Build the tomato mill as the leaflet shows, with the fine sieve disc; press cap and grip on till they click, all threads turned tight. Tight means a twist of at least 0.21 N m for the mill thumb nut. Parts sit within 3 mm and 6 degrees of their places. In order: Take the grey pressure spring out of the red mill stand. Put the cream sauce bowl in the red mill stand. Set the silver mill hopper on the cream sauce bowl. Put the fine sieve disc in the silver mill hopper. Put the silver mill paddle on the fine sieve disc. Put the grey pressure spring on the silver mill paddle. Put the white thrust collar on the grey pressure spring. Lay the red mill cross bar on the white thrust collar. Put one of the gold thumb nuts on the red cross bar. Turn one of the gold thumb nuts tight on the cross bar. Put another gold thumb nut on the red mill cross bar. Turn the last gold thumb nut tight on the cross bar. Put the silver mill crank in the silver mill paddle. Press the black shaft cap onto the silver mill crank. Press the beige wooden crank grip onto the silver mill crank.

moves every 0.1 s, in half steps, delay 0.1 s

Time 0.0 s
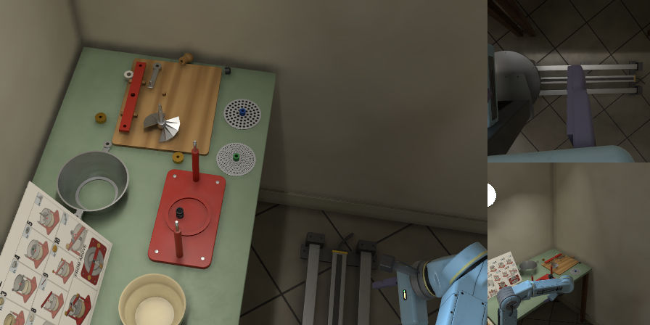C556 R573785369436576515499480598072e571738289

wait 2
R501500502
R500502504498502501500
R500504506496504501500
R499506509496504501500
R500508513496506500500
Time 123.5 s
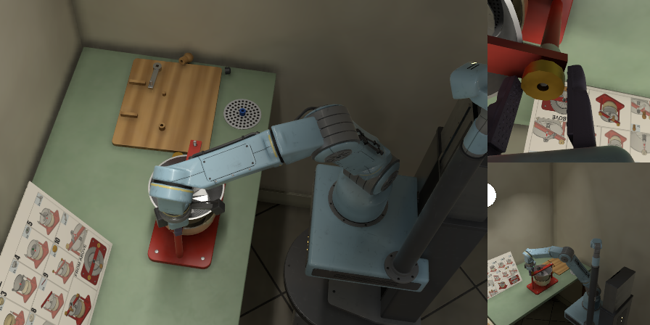C556 R474823417500600499537499407037e551755438

hold
hold
hold
R497500497500526500500
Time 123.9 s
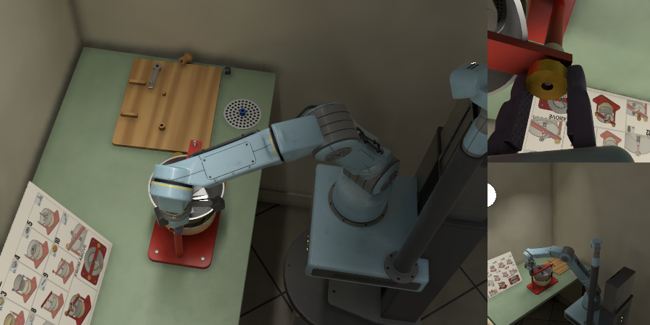C556 R474823417500600500539500408030e551755439

R492500496500558500500e500510477
R489500498500586500500
R485500499500606500500
R486500503500612500500
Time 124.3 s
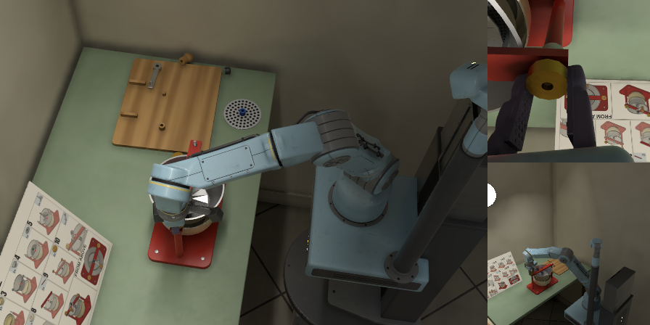C556 R473823417500600500501500400030e551757435

R485500506500616500500e498524460
R488500509500614500500e499524458
R489500510500612500500e499524462
R492500512501616502500
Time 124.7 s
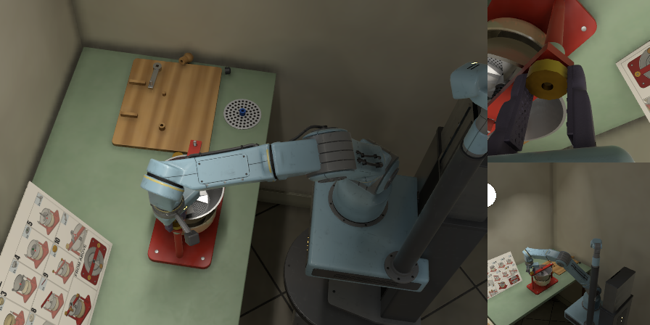C556 R470823419500600499427500432030e550761427

R494500513501614502500
R499500513501616502500
R500500513501618502500
R504500511501618502500e503538452
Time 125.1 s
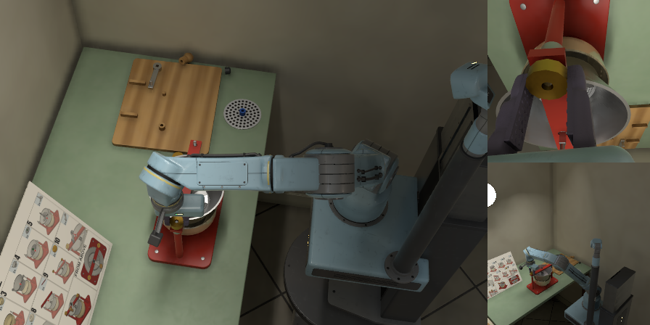C556 R470823422500600499401501511030e551766420

R506500511501616502500e504542447
R508500510501614502500e502544448
R509500507501616502500
R512500504501618502500
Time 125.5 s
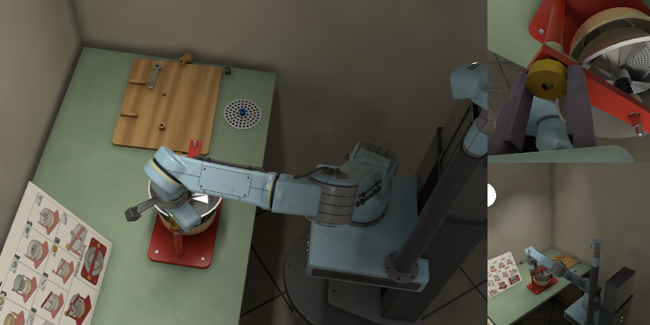C556 R472823424501600499442501582030e552773410

R511500502503614501500
R510500498503608501500
R508500499503592501500
R504500499501562502500
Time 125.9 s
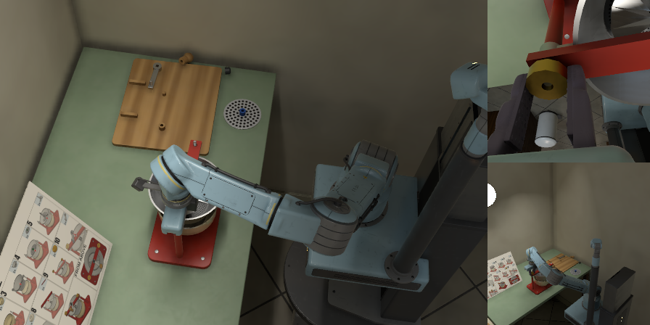C556 R475823424500600499521501598030e552784400

R503500501501528502500
hold
R501500502
R501500502500504500514
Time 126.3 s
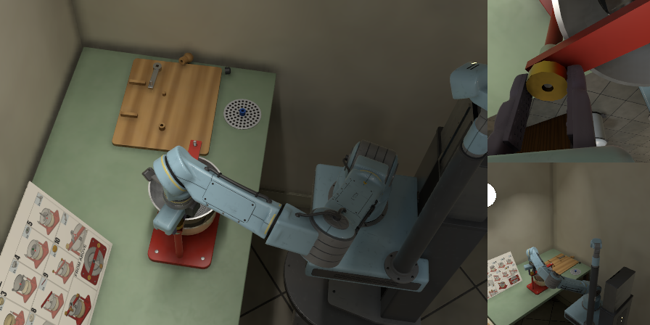C556 R476823424499600499546501589031e551789397

hold
hold
hold
hold
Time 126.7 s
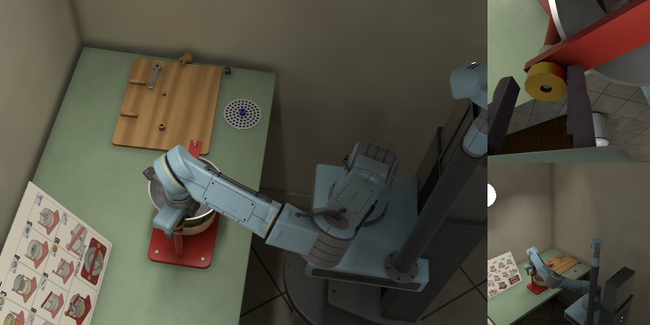C556 R476823424499600499547501588045e551789397

R501486502
R503464508
R499450526501488504500
R490448547503472509503
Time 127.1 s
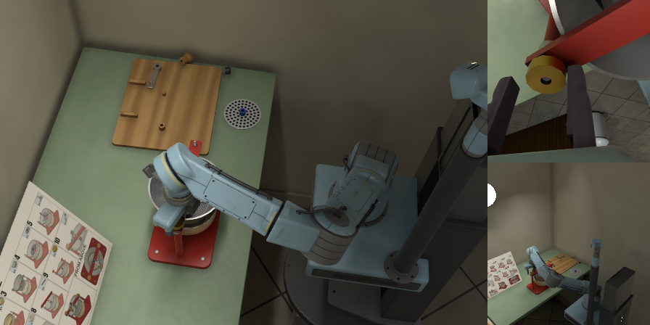C556 R476819425499600499547501588045e552786399

R483464568501462515500
R480484584498456518500
R480498589496454518500
R478500591496452518500
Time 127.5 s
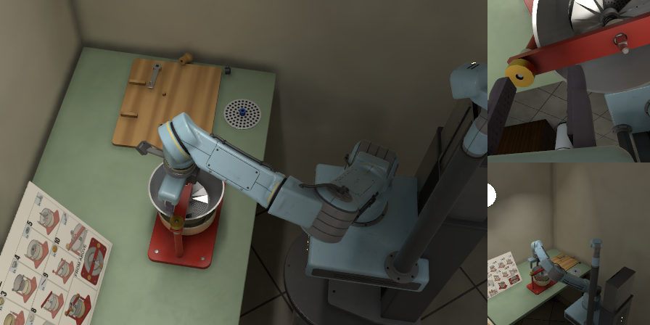C556 R473812439489599498522504597048e551777407

R479498593498450518500
R480500591498452518503
R480500589496454518500
R480498591497452520503
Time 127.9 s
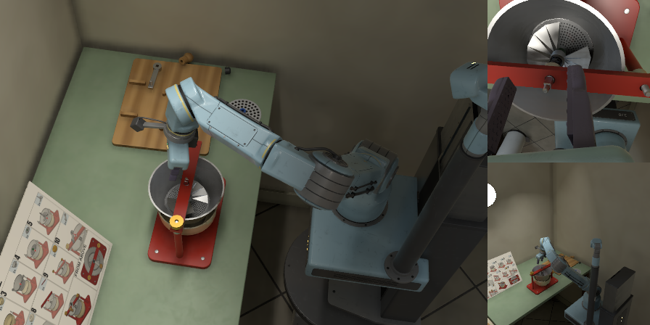C556 R468812459478597490485507599049e548767420

R480498591497452520500e480466589
R480498589496452518500e475472593
R481514580495452517500e472480591
R485532574494452517500e466490587
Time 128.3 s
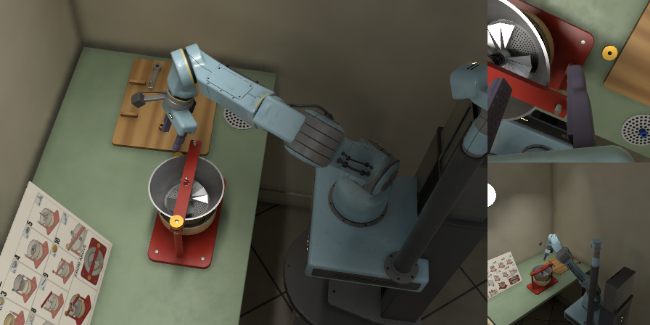C556 R463812479469593477450505586052e543759440

R489562555493456515500e461506572
R494584534492460512500e455518557
R498600522491464510500e450528549
R497604516490466508500e446534544
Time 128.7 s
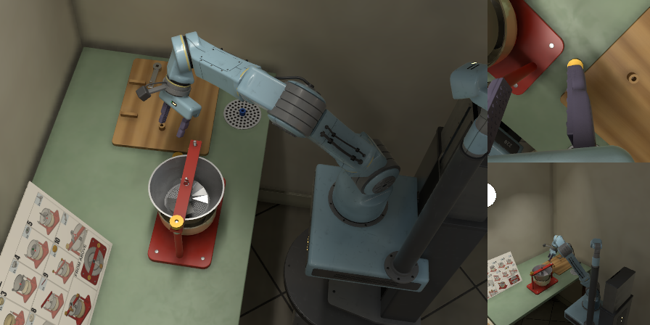C556 R461824491469587462424501565052e534759456

R498602511492468507500
R500600511491470505500
R502584510493480505500
R500560506497490503500
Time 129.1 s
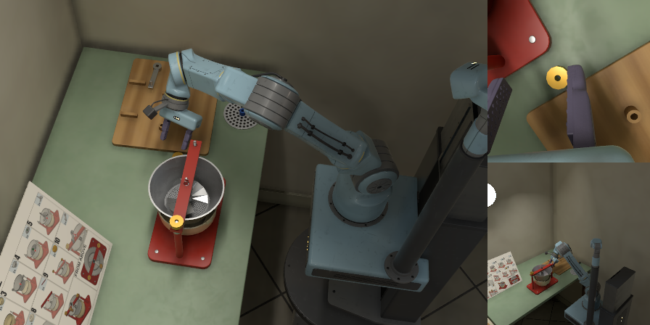C556 R460847494475582449410500544052e522768467

R502532499
R500512500
hold
hold
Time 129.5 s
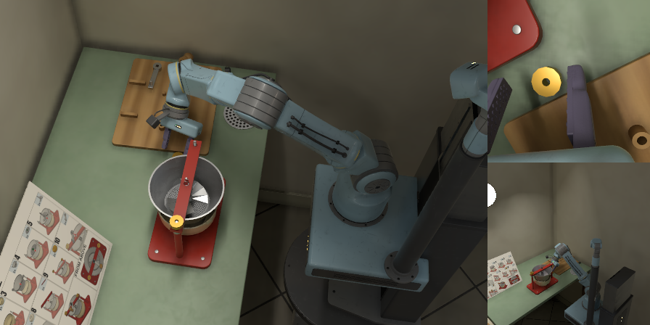C556 R460855495476581447408499540052e518772469

R506512498499496498497
R513526495499492498493
R513536495500490500500
R513536495500492500500
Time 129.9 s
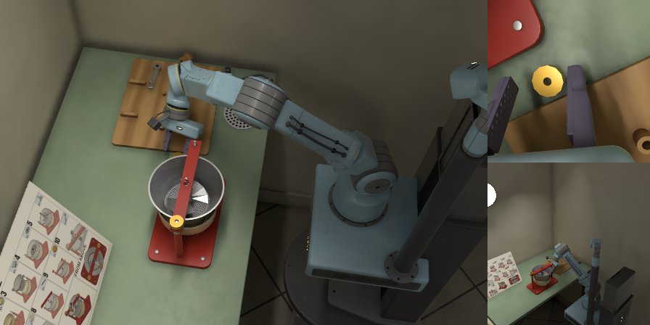C556 R461858495478581446407500537045e517773470

R509532497500496500500
R506524498500498500491e488516496
R502514499
R501504497
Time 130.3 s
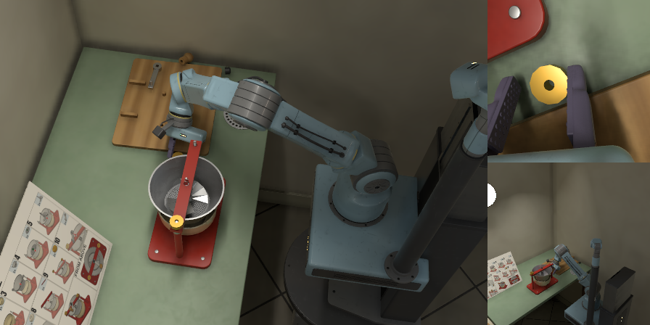C556 R463865494480581445406500534039e515776470

R502500499
hold
R500500500500500500464
hold
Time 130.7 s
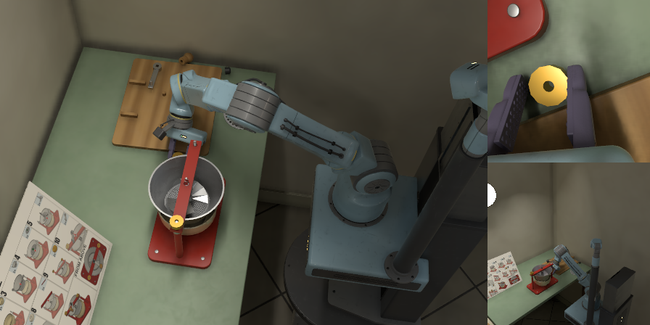C556 R464866494480581445406500533036e514776469

R500500500
hold
R500498500
R500486500
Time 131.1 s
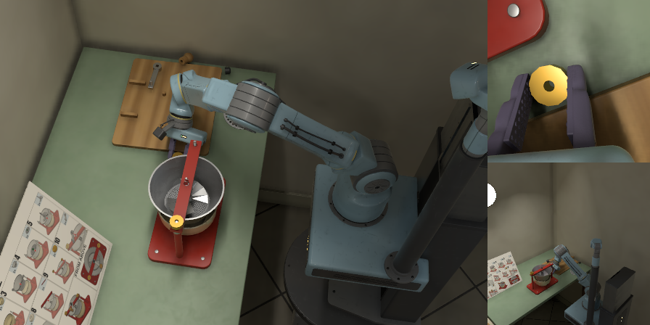C556 R464866494480581445406500533030e514776470

R500474500
R500470500
R500472500
R500484500
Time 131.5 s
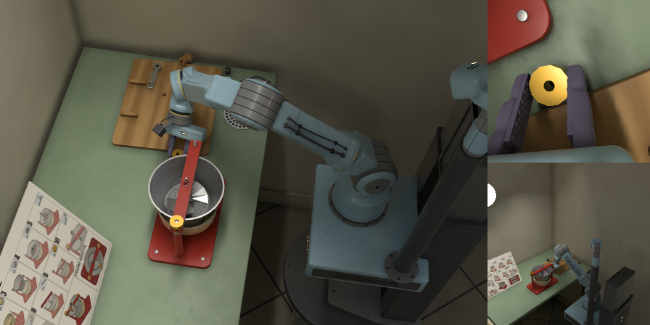C556 R464861494480581445406500533030e517774469

hold
R500500500
hold
R500496500
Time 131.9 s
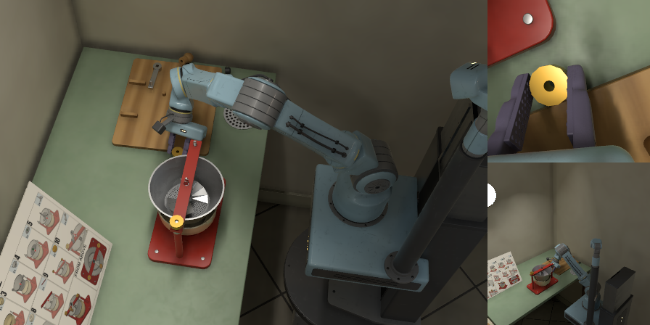C556 R464859494480581445406500533030e517773469

R502478499500506500500
R505454496500514500500
R506426493500522500500
R505408492500528500500
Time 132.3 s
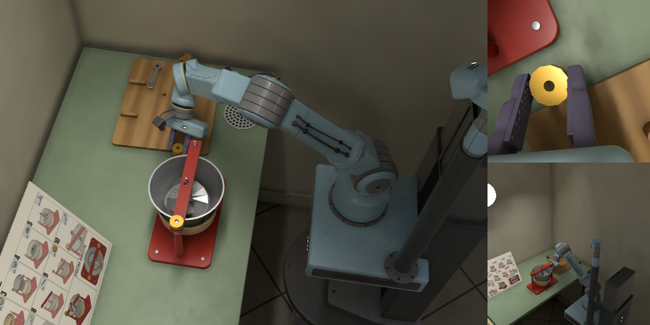C556 R464852493476581447408500540030e521769468

R507398491500530500500
R509396490500532500500e568452464
R510398488500532500500e570456464
R513404484500532500500e573460467
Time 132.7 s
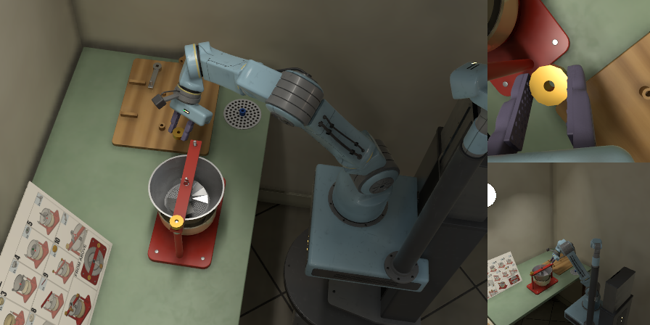C556 R466830491465581454420500560030e535758461

R523418476500536500500e586456466
R532442467500540500500e602452477
R535470463501536502500e604456493
R536490465501530502500e595466508
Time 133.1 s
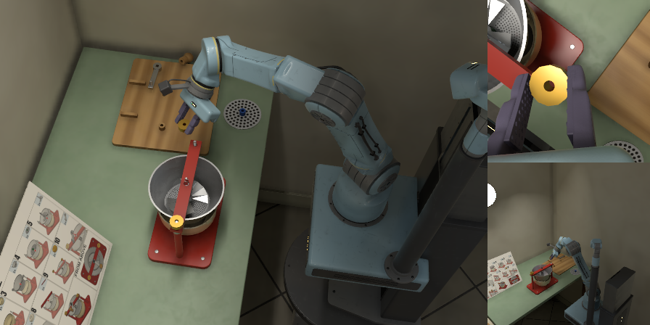C556 R472814485454581465440500580030e554748455

R531504469500526500500e579472518
R522516479500516500500e545484517
R511522490500508500500e518494508
R504514494
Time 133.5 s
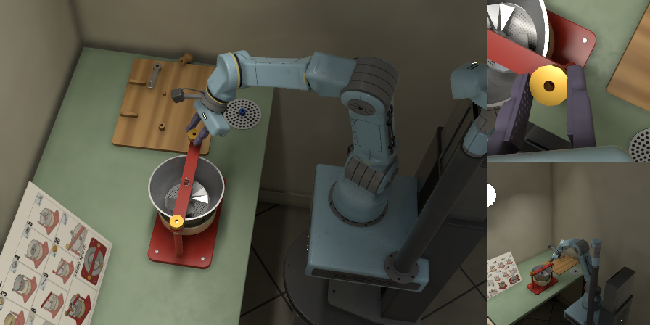C556 R478816480448581473453500588030e570742458

R502504499
hold
hold
R498500501499502498500
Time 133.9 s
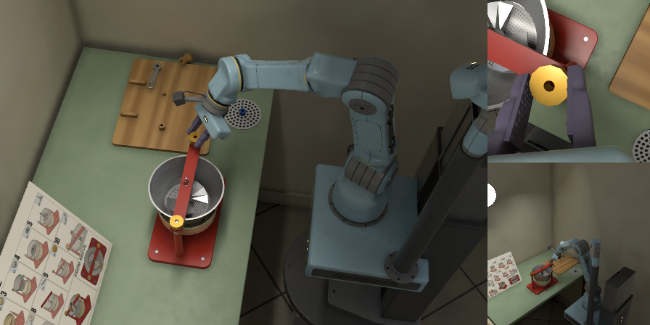C556 R478817479448581473454500589030e571742458

R498502501
R498506501
R500508500
R500512500
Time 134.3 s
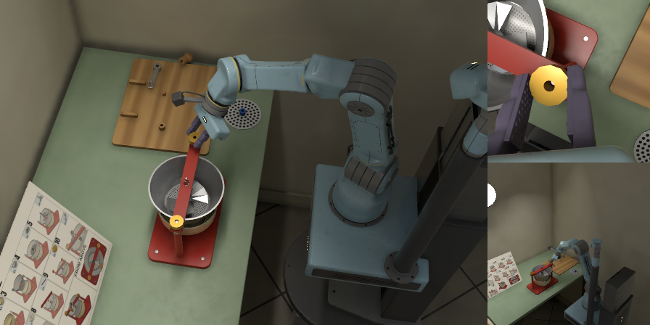C556 R478818479448581473455501589030e570743457

R500512500
R500510500
R500508500
hold
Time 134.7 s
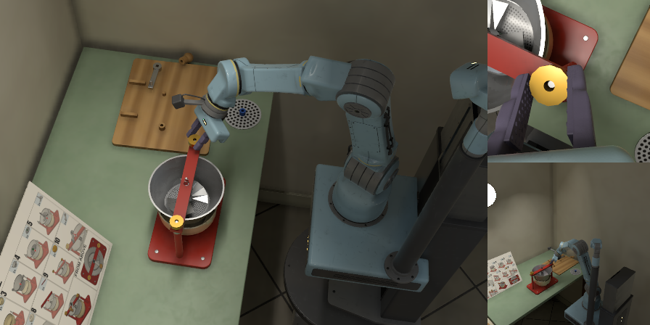C556 R478821479449581473455501589030e568743457

hold
R500502500500500500513
hold
hold
hold
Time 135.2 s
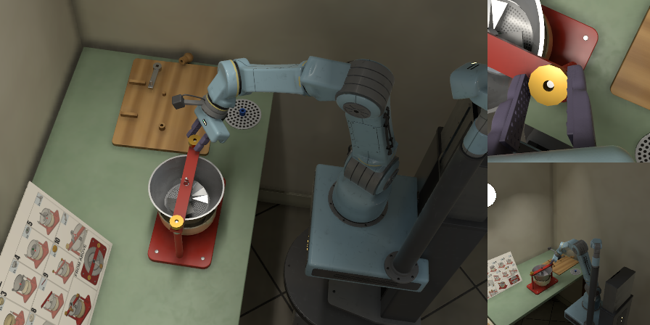C556 R478821479449581473455501589038e568743457

R499500498501498497500
R498500501510490481500
R497500503522478462500
R496502501531464457500
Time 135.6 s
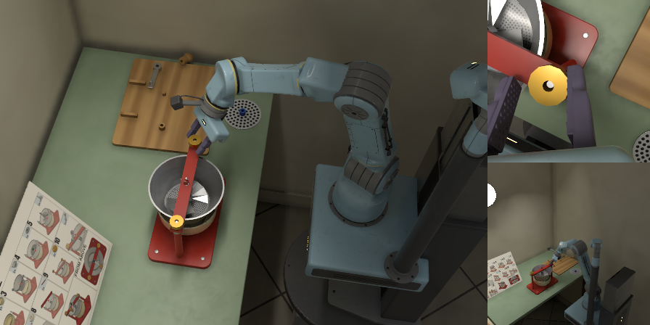C556 R478821479454585474452501588043e566744455

R497504499533452458500
R496504495539436460500
R493506492539424468500
R495504491526420484500
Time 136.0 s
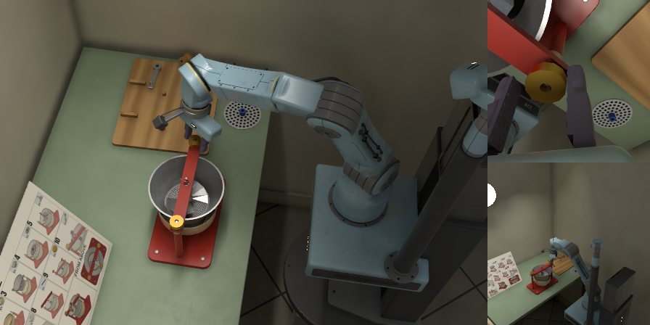C556 R477822479490599489423499564043e553751448

R496502489509418495500
R499500485502406499500
R501500480500392500500
R505498479500386500500e513488525
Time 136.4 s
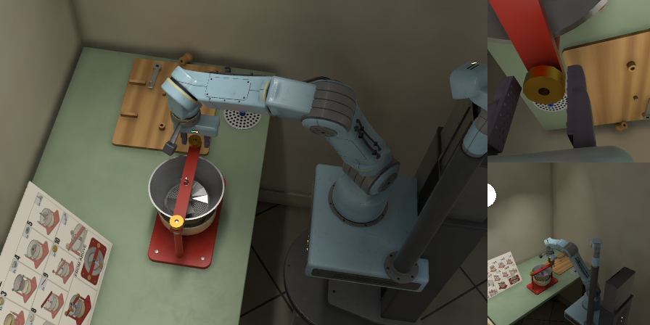C556 R476822476500600499400500504043e551751451

R506500483500388500500
R511500483500386500500
R515500488500388500500
R518500491500388500500
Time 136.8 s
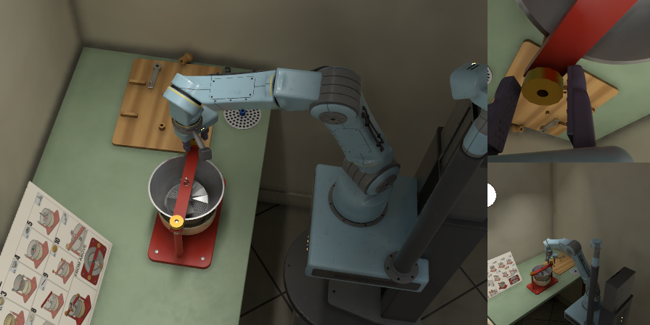C556 R478822472500600499432499427043e555748457

R518500496500388500500
R517498500500392500500
R518500502500394500500
R517500505500396500500
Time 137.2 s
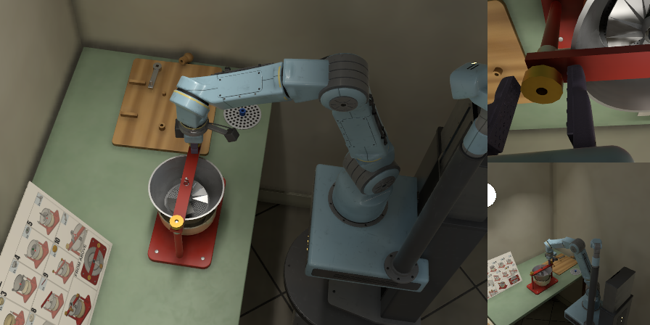C556 R482822471500600499509499400043e559745463

R515500507500400500500
R514500510500400500500
R509500514500402500500e510496509
R506500517500400500500
